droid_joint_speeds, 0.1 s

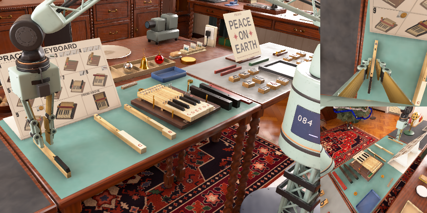R joints 29 65 59 0 56 61, 929 -491 59, 0 0 -100, -100 0 0, 19. Torso joints 166. Base. Camera 1240 386 624, -60 -66 -45, -75 66 3

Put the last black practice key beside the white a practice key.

[0.00, 0.05, -0.01, 0.00, -0.04, 0.00, 0.89, 0.000, 0.000, 0.000, 0.00]
